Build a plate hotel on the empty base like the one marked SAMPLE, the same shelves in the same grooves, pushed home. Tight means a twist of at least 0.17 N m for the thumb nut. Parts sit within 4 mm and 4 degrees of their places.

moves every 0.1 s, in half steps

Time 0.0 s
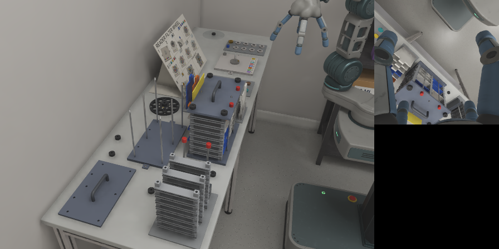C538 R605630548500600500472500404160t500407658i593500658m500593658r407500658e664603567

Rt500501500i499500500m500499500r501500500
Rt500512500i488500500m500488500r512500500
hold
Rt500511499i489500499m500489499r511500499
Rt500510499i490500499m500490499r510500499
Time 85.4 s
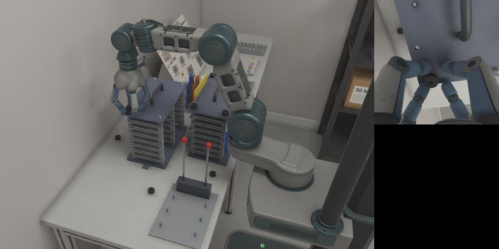C538 R455674502499600500529500404032t500474657i526500658m500526658r470500659e524604479

R456502519
R460500483t500499500r504500499
R483502455m500493498r501500500
R519502459m500495498
R547500482m500499499
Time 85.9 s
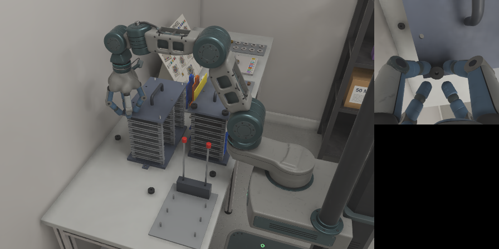C538 R452674497499600500529501404036t500471658i527500658m500525657r474500658e521605478

R541500519
R518500547t500506499
R481500541
R454502520t500501500r506500498
R460500483r505500498
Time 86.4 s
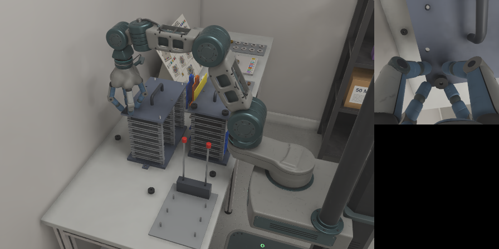C538 R452674504500600500529500404038t500475658i526500658m500532659r473500658e520606481

R483502455m500493499r502500500
R504502455m500495499r501500500
R506500469m500498500r499500500
Ri495500498
R499500498i495500498
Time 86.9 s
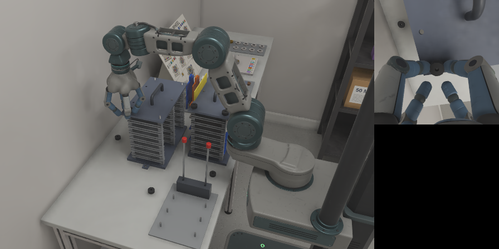C538 R450674497500600500528500404034t500473658i529500658m500525658r474500657e520606478

Ri495500498
R514500502t500502499i494500498
R538500512
R543500529i495500498
R521500548t500506498i499500500
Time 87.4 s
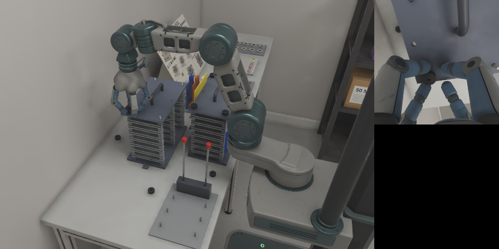C538 R456674500499600500529500404033t500474657i523500656m500525658r470500659e525603479

R481500541i502500501
R454502520t500501500i503500501r507500498
R459500481t500499501
R482504453r502500500
R519502459t500499500m500495498
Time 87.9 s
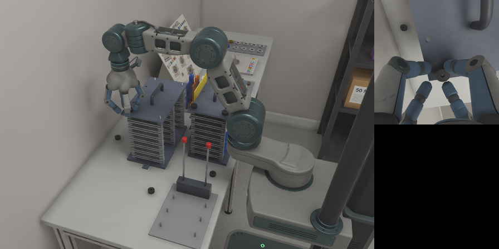C538 R450674500500600500528500404034t500474658i530500658m500527658r475500657e519607480

R547500482m500499499r499500500
R541500519i496500499
R517500545t500505499i499500500
R481500541t500503499
R454502520t500501500r506500498
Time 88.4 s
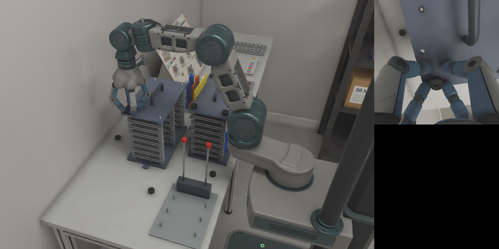C538 R454674503500600500529500404033t500474657i526500657m500526657r470500658e523605481

R460500483r505500499
R483502455m500493498r502500500
R519500459
R544500481i496500499m500498500
R540500517i496500499
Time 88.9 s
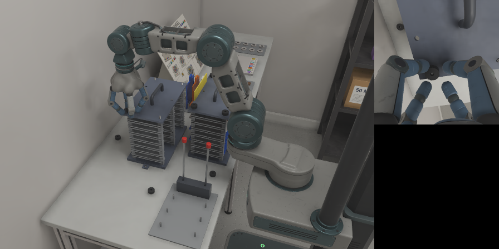C538 R455674498499600501529501404036t500470659i527500658m500526657r474500657e523604478

R517500545i499500499
R482500543t500503499
R456502519r506500498
R460502483t500500499
R482502453t500499500
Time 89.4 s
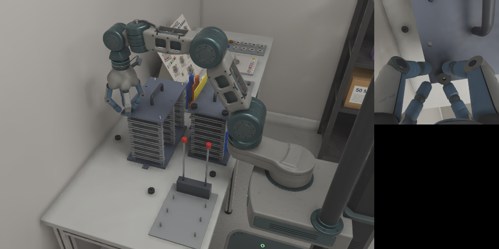C538 R449674501500600500528500404034t500475657i529500658m500528658r474500657e519607481

R519500459t500499500m500495498
R545500483i495500499r499500500
R535500511m500500499
R504498520t500505499
R480498515t500505499m500501500r501500500
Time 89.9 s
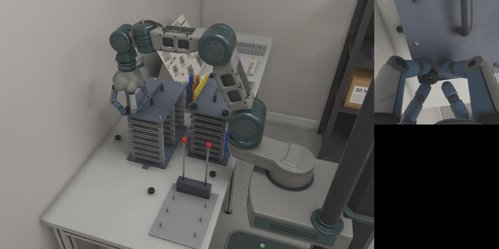C538 R455674499499600500529500404034t500473658i526500657m500526657r472500658e524604479

R482500510t500503499i497500499m500496499r505500498
Rt500499500i500500501m500500501r501500500
Rt500499500i501500500
Rm500502501
Rt500504500i495500500m500495500r504500500
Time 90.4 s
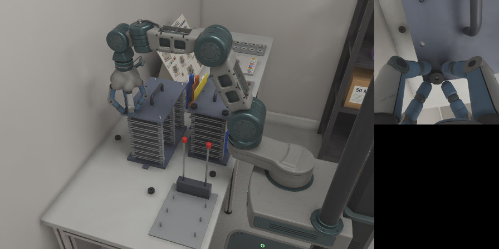C538 R453674501500600500529500404032t500474657i526500657m500525658r474500657e522605480

Ri496500500r505500500
Rt500504500i496500500r505500500
Rt500504500i495500500m500495500r505500500
Rt500504500m500499500r505500500
Rt500504500i496500500m500500499r501500500
Rt500501500i499500500m500498499r502500499
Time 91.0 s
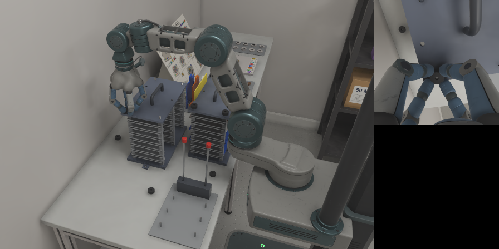C538 R453674501500600500529500404021t500481657i520500658m500521658r480500658e522605480

Rt500504498i493500496m500490496r509500496
Rt500508496i486500493m500483493r516500493
Rt500511494i482500490m500480490r520500490
R500500500500520500500t500507496i488500494m500486494r514500493
R500500500500552500500
R500498500500576500500t500506497
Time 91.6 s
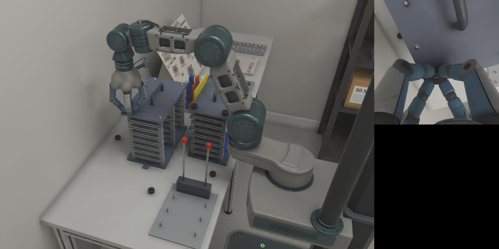C538 R453674501500600500504500400018t500482656i518500657m500519657r481500658e522605479

R500498500500584500500t500507497i487500494m500486493r514500493
R500500500500584500500t500508496i485500493m500484492r516500492e495498483
R500500500500584500500t500509496i483500492m500482491r518500491
R500500500500586500500t500508496i485500492m500484492r516500492
R501500502500586500500t500507497i488500494m500487494r513500493
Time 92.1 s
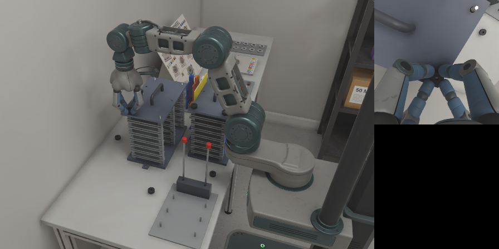C538 R453674500499600500432500426018t500482656i518500657m500519657r481500658e521605476

R501498502500586500500
R499498503499586498500i486500493m500485493r515500493
R499500503499586498500t500509495i484500491m500483491r517500491
R499500503500586500500t500510495i482500490m500481490r519500490
R501498502501574502500
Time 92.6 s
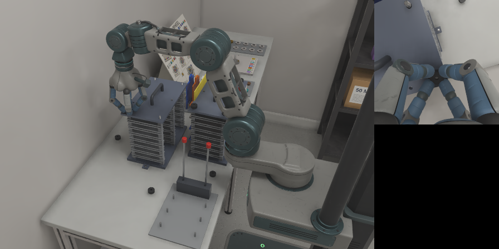C538 R453674500500600500400500494018t500482656i518500657m500519657r481500657e519605473

R501498502500552500500
R500500500500500500500
hold
hold
hold
hold
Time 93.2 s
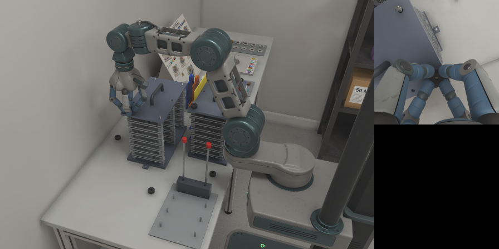C538 R453674500500600500400500499019t500482657i519500657m500519657r481500657e520605473

Ri483500491m500483491r518500490
Rt500505498i492500496m500492496r509500496
Rt500499500i501500500m500501500r499500500
Rt500497500i502500500m500502500r497500500
Rt500496500i504500500m500504500r496500500
Rt500492500i508500500m500508500r491500500
Ri509500500m500508500
Rt500495501i506500500m500505500r495500500
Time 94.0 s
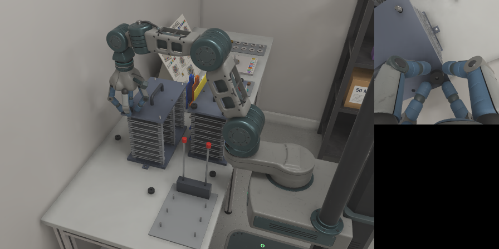C538 R453674500500600500400500500036t500473657i527500657m500528658r472500658e520605473

hold
R500482500500496500500
R499458503501490502500
R489452514502468510500
R473464527506438519500
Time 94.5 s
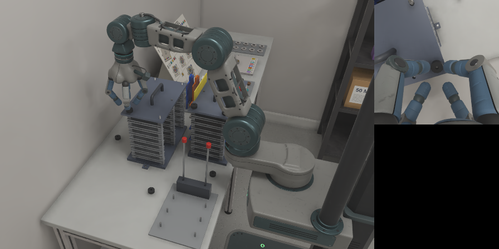C538 R451666502495600501402495482038t500472658i529500657m500528658r472500658e521604474

R460480537510420524500
R454492540516414526500
R458498538519414522500
R462502534521416517500
R465506531523420512500
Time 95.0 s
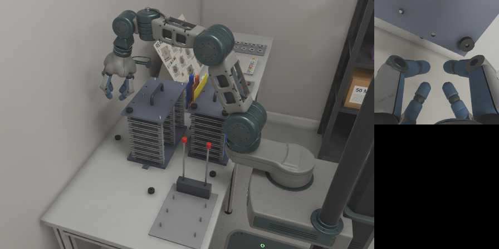C538 R440665512476597504439488422038t500472658i529500657m500528658r472500658e522605480

R468510527525422507500
R472516525527422501500
R473526527526424500500
R478548529524430494500
R483574536521438489500
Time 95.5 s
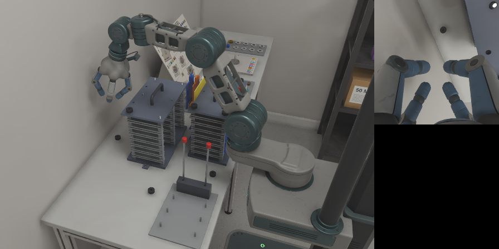C538 R433673520473596506511510401038t500472658i529500657m500528658r472500658e517609485

R488590533513452485500
R496596530506470484500
R501598528502484484500
R502598525500490485500
R501598522498492486500
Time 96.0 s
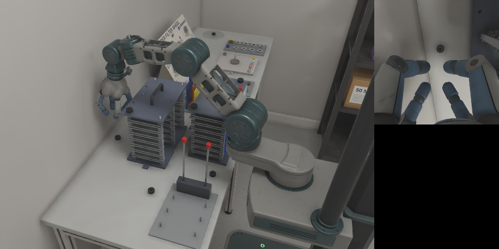C538 R432699528486599504535509407038t500472658i529500657m500528658r472500658e506620492

R500592520500490489500
R499588513499490494500
R497584508500490496500
R496578506501492497500
R495566504502494499500
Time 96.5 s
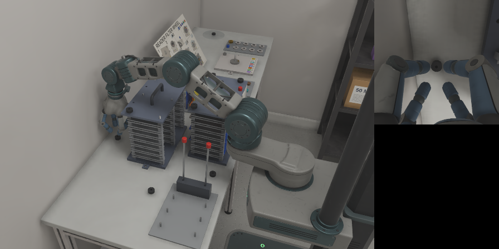C538 R432722531492600503543506410038t500472658i529500657m500528658r472500658e498633497

R496544502500496500500
R498518501
hold
hold
R500502500
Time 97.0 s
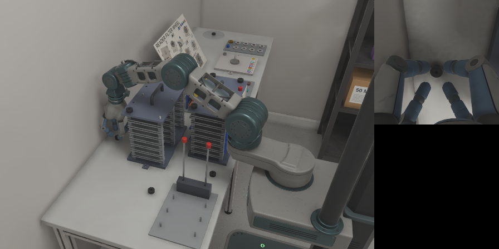C538 R432726531492600502544506411038t500472658i529500657m500528658r472500658e497636498

R498512501
R497520499501500502500
R496524500
R497522499
R498514501
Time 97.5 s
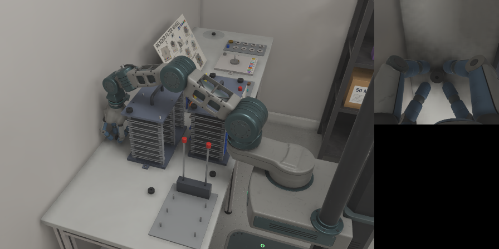C538 R431731531491600503544506411038t500472658i529500657m500528658r472500658e496639498

hold
hold
Rt500505500i495500500m500495500r505500500
hold
Rt500505500m500495500r505500500
Rt500505500i495500500m500495500r505500500
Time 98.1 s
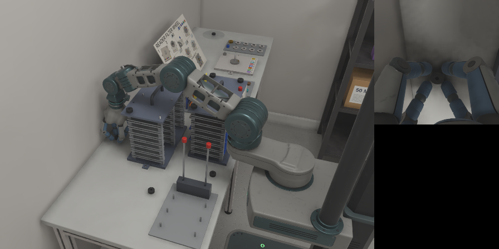C538 R431731531491600503544506411028t500477658i525500657m500524658r476500658e496639498

Rt500505500i495500500m500495500r505500500
Rt500505500i495500500m500495500r505500500
Rt500501500i495500500m500499500r505500500
Rt500504498i496500498m500495498r505500498
Rt500508496i489500495m500487494r511500494
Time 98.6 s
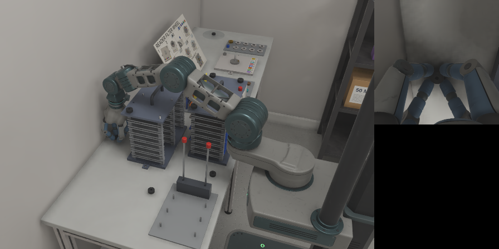C538 R431731531491600503544506411022t500480658i521500658m500521658r480500658e496639498

Rt500512494i483500491m500481490r518500490
R500496500t500512494i482500491m500480490r518500490
R500470500i482500490m500481490
R501442497
R502424495501500502500
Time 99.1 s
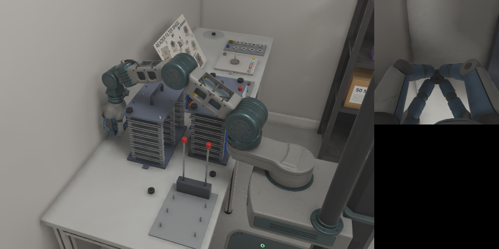C538 R431723531491600503544507411019t500482657i520500657m500520658r481500657e497636498

R502416490503500501500i483500491
R502408486503500501500
R505402481503500503500
R507396475504502505500
R505390472505502507500
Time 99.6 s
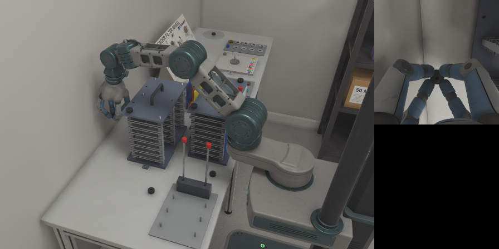C538 R432697526487599507543512410019t500482657i520500657m500520658r481500657e504622492

R507384466505502507500
R512382462505500507500
R520382456505502507500e537454451
R532392449505502507500
R555422436
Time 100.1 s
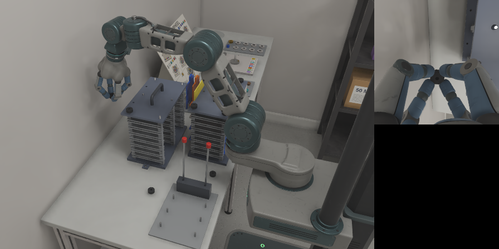C538 R437667514480597512541519411019t500482657i520500657m500520658r481500657e515609480

R579454432501502502500
R596482434497502499500
R607498435495500493500
R613494444493498488500
R614486450492496486500
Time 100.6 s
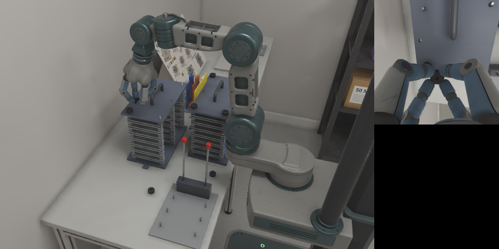C538 R464662497483598509541515410019t500482657i520500657m500520658r481500657e540598467

R605494460491496484500
R589512470491496484500
R556536482
R525550493495498493500
R506538499
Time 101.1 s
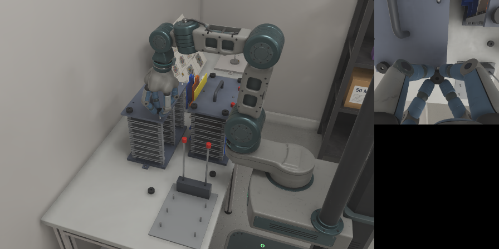C538 R480668491491599504544507411019t500482657i520500657m500520658r481500657e554598464

Rt500510495i483501490m501480489r516501491
R500502500
hold
hold
R500504500
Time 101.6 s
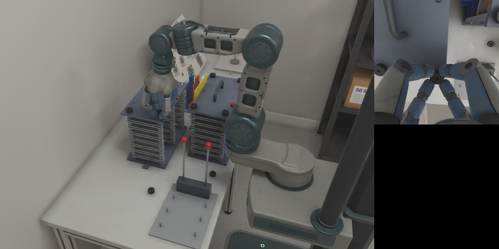C538 R480670491492600503544506411019t500482657i520500656m500520657r481500657e553598464

R501508502
R501510502i483501492m501481490r517501492
R501510502
R500510500
R500508500
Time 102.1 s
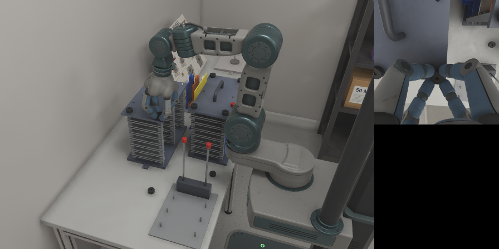C538 R480673491492600503545506411019t500482657i520500657m500520657r481500657e553598465

R501506502
hold
hold
R500500500
Ri483501491m501481490r517501491
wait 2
Rt500506497i490501495m500488494r511501495
R501502502t500501499i498500499m500498499r502500499
Rt500498500i502500500m500502500r498500500
Rt500496500i504500500m500504500r496500500
Rt500495500i505500500m500504500r495500500
R500502500
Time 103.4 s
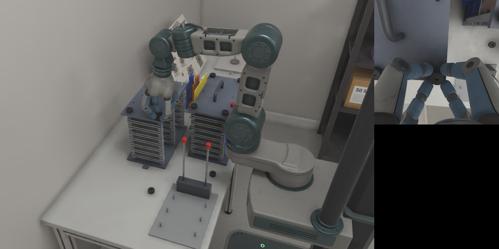C538 R480673492492600503544506411027t500477657i523500657m500523658r477500657e553598465

Ri502500500m500502500
Rt500499500
R500500500499500498500m500501500r499500500
R500502500499500494500i501500501
R500502500498500490500
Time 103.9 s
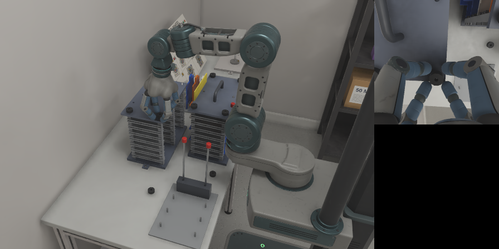C538 R480673491494600502545504411032t500475657i525500657m500526658r474500658e552598465

R498502501497500488500t500499501
R506502499496502491500
R523502492
R528500499
R506500524
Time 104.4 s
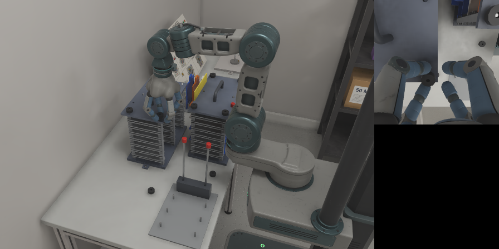C538 R484674491499600500544501410033t500474658i526500658m500526658r470500659e551598466

R477500536
R455502517r507500498
R459500481r507500498
R482500453r502500499
R518502457m500494498
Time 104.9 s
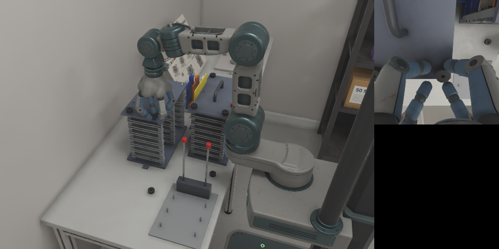C538 R478674490500600500544500410034t500474658i531500659m500527658r475500657e545598467

R546502484i495500498m500498499r499500500
R541500519
R517502545t500506498
R482500543t500505498
R455502517t500501499
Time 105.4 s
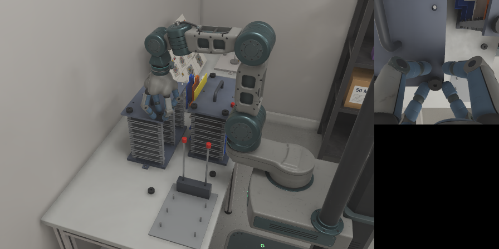C538 R481674495500600500544500410034t500475657i526500657m500528658r471500658e548598468

R460502483r506500498
R484500454r502500500
R516500458m500494498
R544500485m500498500
R541500519i496500499
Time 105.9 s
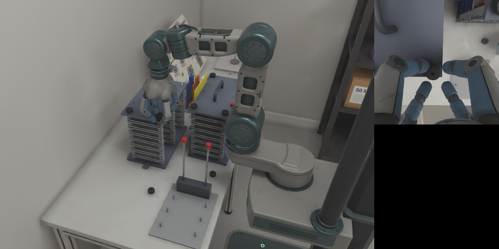C538 R482674489499600501544501410037t500470658i526500657m500525657r474500658e550598466

R517502545499500498500i499500500
R481500541t500504499m500501500
R457502517t500501500r506500498
R460500483r506500498
R484500454m500495499r502500499
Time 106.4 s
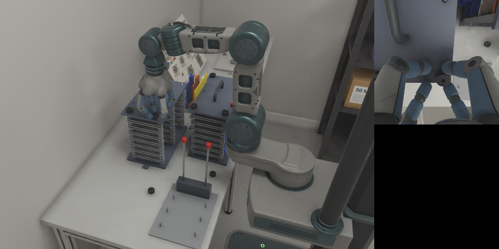C538 R477674492500600500544500410036t500474657i528500658m500529658r475500658e545598469

R518502457m500494498
R544500485m500498500r499500500e541500480
R541500519i496500499
R517502543
R482500543t500504499i499500500
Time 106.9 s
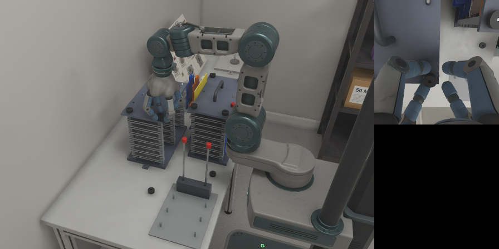C538 R483674493499600500545501411033t500474658i526500658m500526658r469500659e550598466

R455502517r505500499
R460500483t500500499r506500499
R484500454t500499500m500495498r502500499
R518502457m500494498
R544500485m500498499
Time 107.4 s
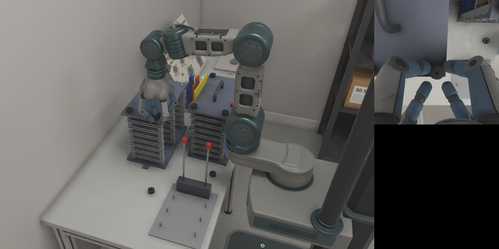C538 R480674488499600501544501410036t500471658i528500658m500526658r475500657e547598466

R541500519i496500498
R517502545t500506498i499500499
R481500541
R457502517t500501500
R460500483r506500499
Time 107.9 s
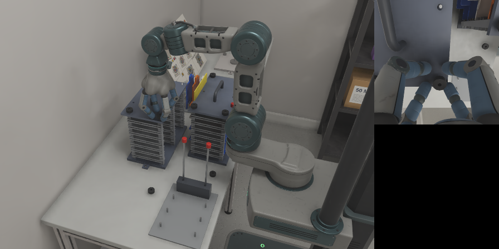C538 R479674494500600500544500410038t500474657i526500657m500531659r473500657e546598469

R483500455r502500500
R516502458m500495498
R544500485m500498499r499500500
R541500519i495500499
R517500545i499500500
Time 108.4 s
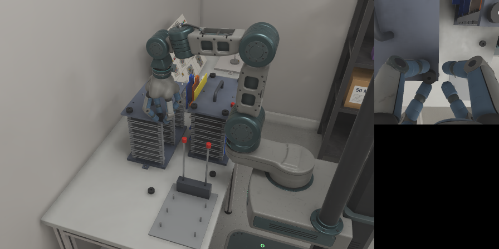C538 R483674490499600501545501410036t500471659i526500657m500526657r474500657e551598466

R484500542t500505498
R457502517t500501499r506500498
R460500483r506500498
R483500455m500495499r502500499
R516502458m500495499
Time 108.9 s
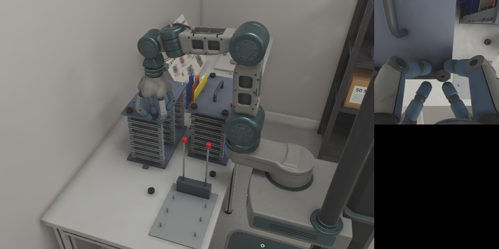C538 R478674490500600500544500410033t500474657i531500659m500526657r475500657e545598468

R544500485t500500501r499500501
R541500519t500499501
R517502545t500507497i493500497m500495498r505500498e500500509
R483500540t500504499i499500500m500501500r501500500
R456502515t500501500
